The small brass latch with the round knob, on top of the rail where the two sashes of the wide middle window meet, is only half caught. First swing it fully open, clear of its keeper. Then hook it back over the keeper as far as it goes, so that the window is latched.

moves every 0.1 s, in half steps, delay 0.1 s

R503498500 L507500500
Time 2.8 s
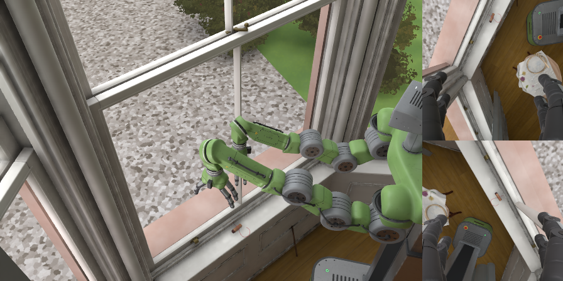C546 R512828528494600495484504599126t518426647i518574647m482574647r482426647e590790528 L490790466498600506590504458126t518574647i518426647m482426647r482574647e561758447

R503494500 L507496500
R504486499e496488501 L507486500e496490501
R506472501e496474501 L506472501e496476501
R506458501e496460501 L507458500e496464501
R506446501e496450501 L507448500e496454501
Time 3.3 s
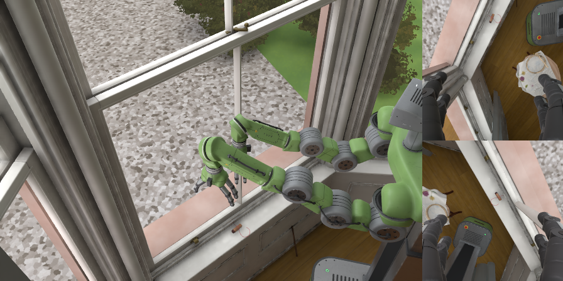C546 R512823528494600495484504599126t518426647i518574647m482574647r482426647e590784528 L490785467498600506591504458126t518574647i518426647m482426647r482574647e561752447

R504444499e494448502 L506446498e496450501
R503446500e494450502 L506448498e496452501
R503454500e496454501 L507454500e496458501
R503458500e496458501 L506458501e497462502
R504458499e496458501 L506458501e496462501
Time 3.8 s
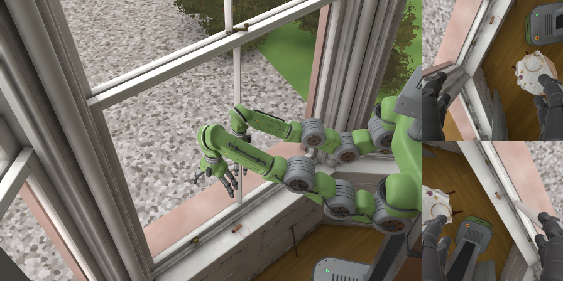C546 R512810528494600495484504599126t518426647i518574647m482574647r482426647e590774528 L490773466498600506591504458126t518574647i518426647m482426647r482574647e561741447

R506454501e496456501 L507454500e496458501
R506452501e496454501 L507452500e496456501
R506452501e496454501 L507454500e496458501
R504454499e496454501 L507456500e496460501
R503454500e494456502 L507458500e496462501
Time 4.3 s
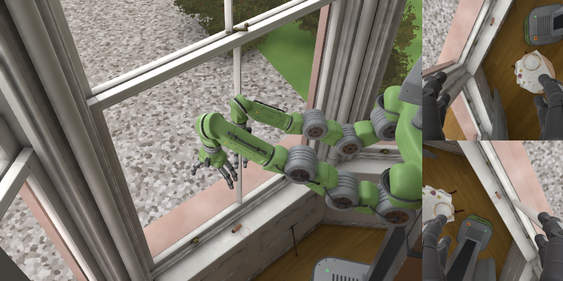C546 R512799528494600495484504599126t518426647i518574647m482574647r482426647e590762528 L490761466498600506590504458126t518574647i518426647m482426647r482574647e561729447

R503458500e494458502 L507460500e496464501
R504468502e497466502 L507468500e496472501
R506480501e498478501 L507480500e496484501
Le497496500
Re496498501 Le496502501
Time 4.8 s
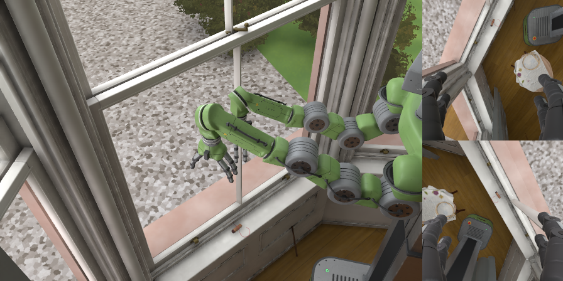C546 R512791528494600495484504599126t518426647i518574647m482574647r482426647e590753528 L490753467498600506591504458126t518574647i518426647m482426647r482574647e561721447

R503498500
hold
hold
L510490510501500502500
L514478522502502506500
L519466539504504509500
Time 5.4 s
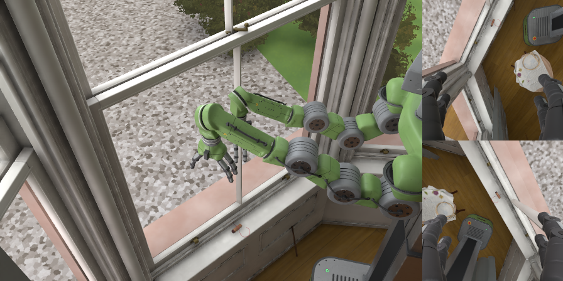C546 R512791528494600495484504599126t518426647i518574647m482574647r482426647e590753528 L490753467498600506591504458126t518574647i518426647m482426647r482574647e561720447

L522456551506504511500
L527442567507504512500
L533430575506504515500
L538424579507506517500
L540424577510506517500
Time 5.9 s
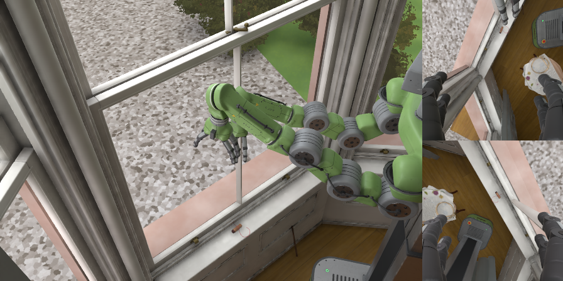C546 R512791528494600495484504599126t518426647i518574647m482574647r482426647e590753528 L494740482488599511588516455126t518574647i518426647m482426647r482574647e566716454

L541424576512506516500
L545426574510506517500
L548424572511506519500e528480531
L551426569511506519500e530482530
L556426568514506519500e528484531
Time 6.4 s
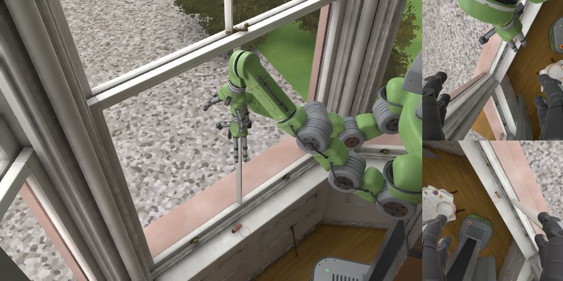C546 R512791528494600495484504599126t518426647i518574647m482574647r482426647e590753528 L503720502474594520582533453126t518574647i518426647m482426647r482574647e573710462

L558430569513506520500e529488533
L560434568513508520500
L562436566513508520500
L564442562513506520500
L565446561513506520500
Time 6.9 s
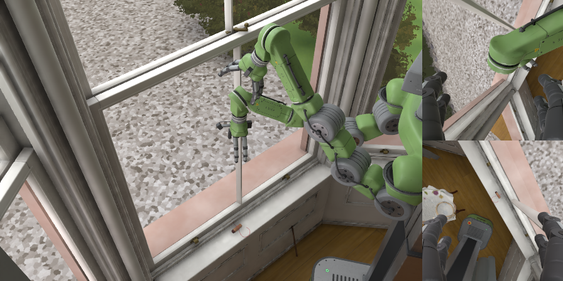C546 R512791528494600495484504599126t518426647i518574647m482574647r482426647e590753528 L517702521459585532571552453126t518574647i518426647m482426647r482574647e582708471

L570450560515508521500
L572452561515510521500
L576456559514508522500
L578456555514508522500
L581458552513508520500
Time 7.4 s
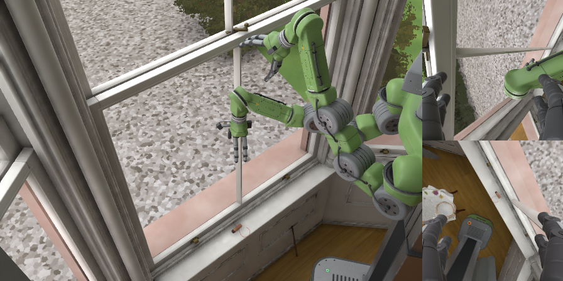C546 R512791528494600495484504599126t518426647i518574647m482574647r482426647e590753528 L534688538447571545556570456126t518574647i518426647m482426647r482574647e591711482

L580458548514510519500
L567466537512508516500
L551476525510506513500
L527488510
hold
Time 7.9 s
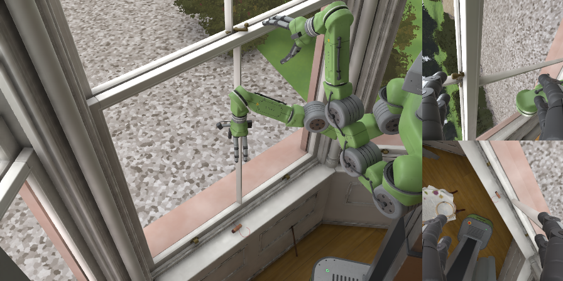C546 R512791529494600495484504599126t518426647i518574647m482574647r482426647e590753528 L551679550440557556541582461126t518574647i518426647m482426647r482574647e602715491

hold
hold
L502498496
hold
L496506501504500502500
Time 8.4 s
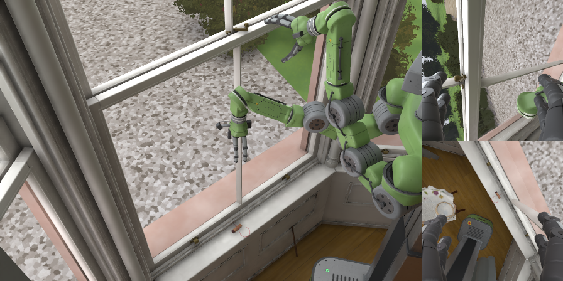C546 R512791528494600495484504599126t518426647i518574647m482574647r482426647e590753528 L551678550440556557541583461126t518574647i518426647m482426647r482574647e603715492

L476522505506502505500
L459534508506504505500
L453536507505504506500
L454534509506502505500
L462530509506502505500
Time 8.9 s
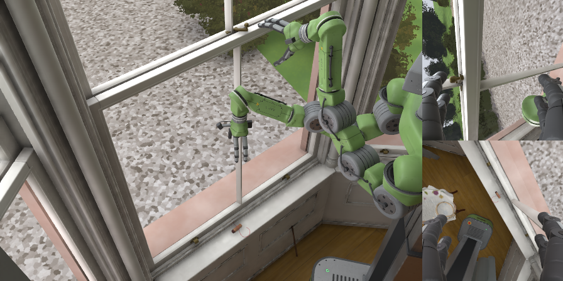C546 R512791529494600495484504599126t518426647i518574647m482574647r482426647e590753528 L544684553439552560537586464126t518574647i518426647m482426647r482574647e597724494

L467528509504502505500
L471526511504502505500
L475522516
L481520524
L489514528
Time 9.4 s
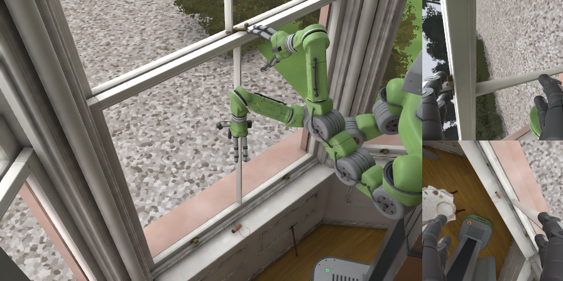C546 R512791528494600495484504599126t518426647i518574647m482574647r482426647e590753528 L535691557438547563533588466126t518574647i518426647m482426647r482574647e590733495

L500508530
L507502530
L513500535
L512504543
L509506553
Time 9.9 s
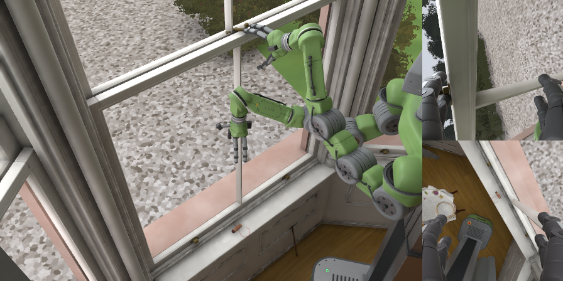C546 R512791527494600495484504599126t518426647i518574647m482574647r482426647e590753528 L533692563437546562534589470126t518574647i518426646m482429647r482574647e593732497

L508508558m500496499
L507512557m500494498
R503502515 L504512546m500493497
Lm500493497
R503500500 Lm500493498
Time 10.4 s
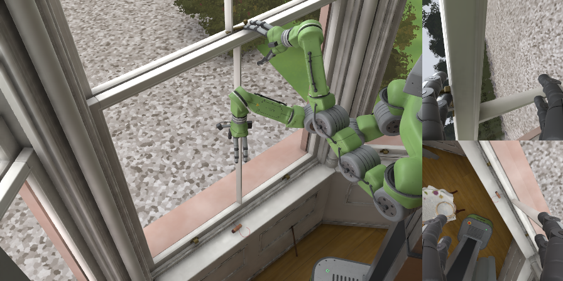C546 R512791528494600495484504599126t518426647i518574647m482574647r482426647e590753529 L533693570436545563534589471126t518574647i518426646m482428647r482574647e594730499

hold
R505498504
L504506519m500494497
L499506526m500493497
L495510531
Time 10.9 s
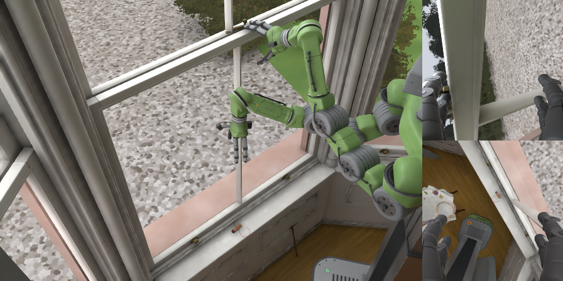C546 R512791527494600495484504599126t518426647i518574647m482574647r482426647e590753528 L533693570436545563534589470126t518574647i518426646m482428648r482574647e594731499

L492512533
L489514533m500491496
R500502510 L489512533m500491496
L490512530
Lm500488496
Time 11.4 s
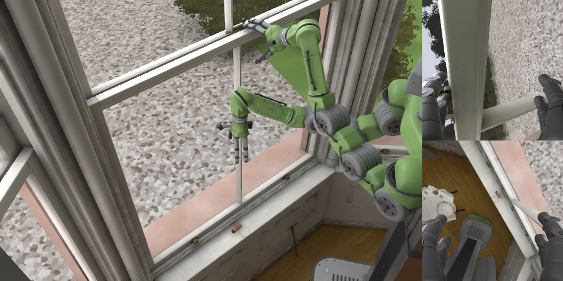C546 R513790527494600495484504599126t518426647i518574647m482574647r482426647e589753529 L532692573436543563533590471126t518574647i518426646m482430648r482574647e594729499

Lm500487495
hold
Lm500486494
L494512519489502496500m500485494
L502500506489496496500m500484493
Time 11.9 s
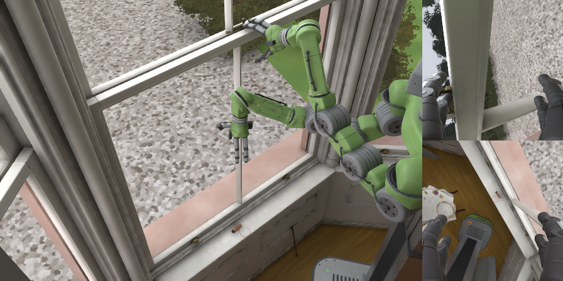C546 R513790527493600495484504599126t518426647i518574647m482574647r482426647e589753529 L532692573435543563532590472126t518574647i518426646m482430648r482574647e594730499

R499502508 L502490496489492496500m500485493
L497486490490490497500m500485493
L489488488494492499500m500483493
R503498498 L481492494m500483493
R502500493 L480496493m500493496
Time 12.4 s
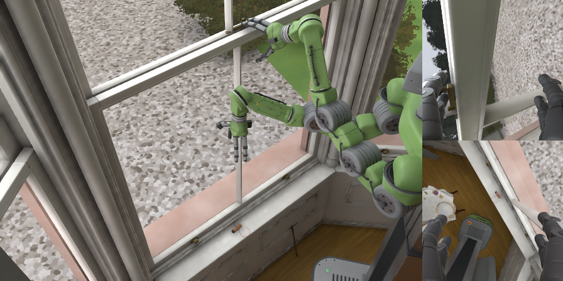C546 R512791529494600494484504599126t518426647i518574647m482574647r482426647e589753528 L531691572431546556536589472126t518574647i518426646m482421645r482574647e596726499

L480502487m500507503
L474504482m500511505
R500500503 L462502476i500498499m500510504
L452502466i500497499m500506503
L445504453i500495498
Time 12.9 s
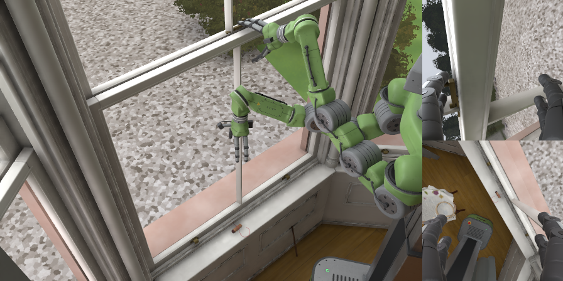C546 R514790529493600494484504599126t518426647i518574647m482574647r482426647e589753529 L527690571432545558533589469126t518574647i518430648m482424646r482574647e592726496

L445502446i500494498
L453496440
L460496433i500492497
L465492426
L472492419512480489500i500494498m500502500
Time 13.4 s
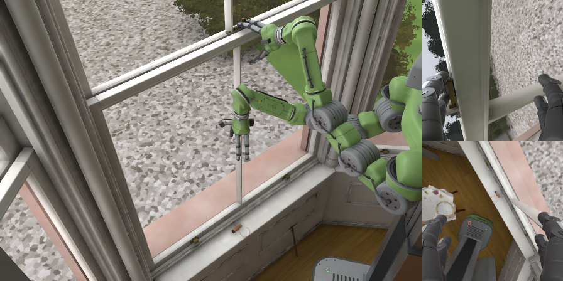C546 R514791531493600494484505599126t518426647i518574647m482574647r482426647e589752528 L526692569434547559529588463126t518574647i518426647m482424646r482574647e589728494

L478492410514474489500
L480494406517470490500i500498499m500505502
L476496408520466490500m500503501
L466500421518466487500m500501500
L456506443513470488500
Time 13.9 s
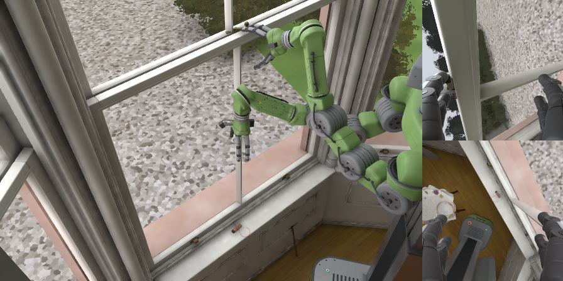C546 R514790528493600494484504599126t518426647i518574647m482574647r482426647e589752527 L530691558429545554530589465126t518574647i518429648m482427647r482574647e589733494

L456508468509478488500m500499500
L465508486507484490500i500491497
L463506487i500490496
L457508482
L455508479i500487495
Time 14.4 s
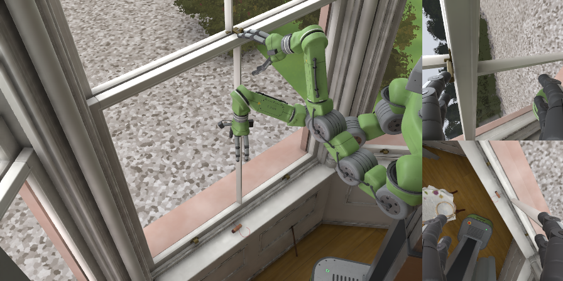C546 R514790530493600494484504599126t518426647i518574647m482574647r482426647e589753529 L526691551425544549534590473126t518574647i518431648m482426647r482574647e589734494

L456510478i500486495
L456510478i500484494
Li500484494
R486506495 Li500484493
L469506485i500483493
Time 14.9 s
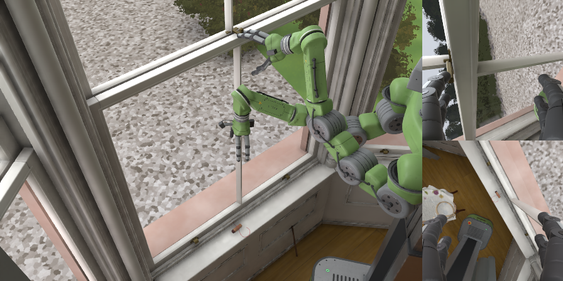C546 R514790529493600495484504599126t518426647i518574647m482574647r482426647e589752528 L526691551425544550534590472126t518574647i518430648m482426647r482574647e588735494

L492504499i500482492
L513500500i500482492
L531492492i500482492
R500500500 L552478476
R510494500 L576462461
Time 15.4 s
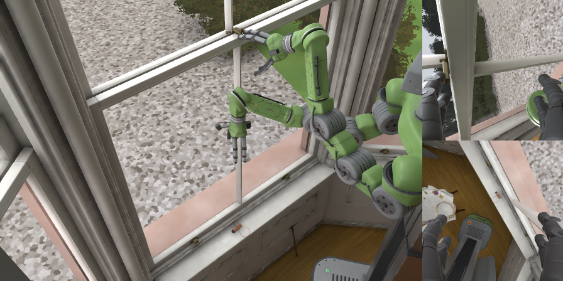C546 R511792528494600495484504599126t518426647i518574647m482574647r482426647e589753528 L528692551425547547539588474126t518574647i518423646m482426647r482574647e592733496

L590454454i500497498
L586456454i500510504
L560470463i500512505
L525488479i500509504
L498500494
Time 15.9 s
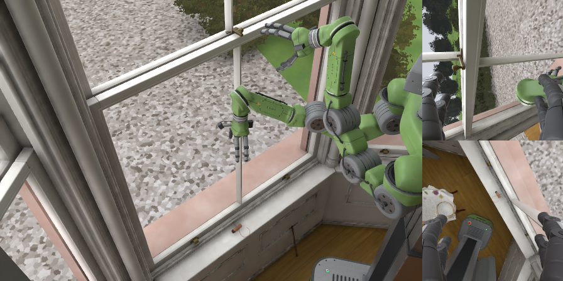C546 R513790528493600495484504599126t518426647i518574647m482574647r482426647e590753528 L547682541424546547539589476126t518574647i518424646m482426647r482574647e602728496

hold
R500500497
L506496495
hold
hold
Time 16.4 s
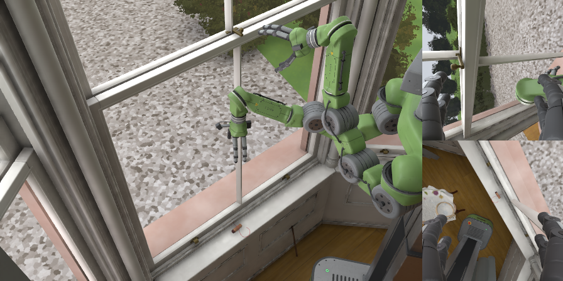C546 R512791529494600495484504599126t518426647i518574647m482574647r482426647e590753528 L545683542425547546540588476126t518574647i518426647m482426647r482574647e602728496

hold
R502500499
hold
hold
hold
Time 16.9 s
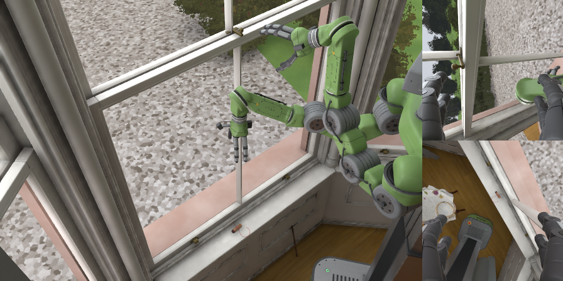C546 R512791529494600495484504599126t518426647i518574647m482574647r482426647e590753528 L546683541425547546540588476126t518574647i518426647m482426647r482574647e602728496

hold
hold
hold
hold
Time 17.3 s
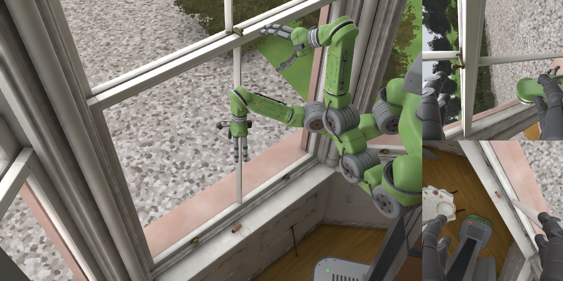C546 R512791528494600495484504599126t518426647i518574647m482574647r482426647e590753528 L546682541425547546540588476126t518574647i518426647m482426647r482574647e602727496

hold
R500498497
done
